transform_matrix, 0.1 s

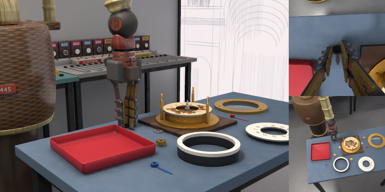R 403 309 21, 0 0 -100, -26 97 0, 18. Camera 1341 -67 334, -88 41 -23, 43 91 -1
matrix: -0.966 -0.260 0.001 0.403 -0.260 0.966 0.000 0.309 -0.001 0.000 -1.000 0.021; gripper: 0.018

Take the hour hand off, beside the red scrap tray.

matrix: -0.966 -0.260 0.001 0.403 -0.260 0.966 0.000 0.310 -0.001 0.000 -1.000 0.020; gripper: 0.030
